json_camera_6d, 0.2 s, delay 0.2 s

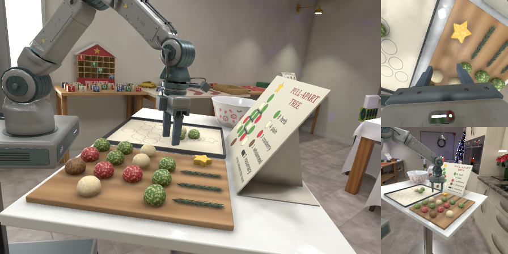R -55 27 685, -10 96 28, 44 29 -85, 60. Base. Camera 303, 10 -95 -28
{"arm": {"position": [-0.055, 0.027, 0.685], "rotation": [0.894, -0.032, 0.447, 0.436, 0.292, -0.851], "gripper": 0.060}, "base": [0.000, 0.000, 0.000]}

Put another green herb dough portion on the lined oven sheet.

{"arm": {"position": [-0.061, 0.055, 0.619], "rotation": [0.885, -0.034, 0.464, 0.453, 0.292, -0.842], "gripper": 0.060}, "base": [0.000, 0.000, 0.000]}
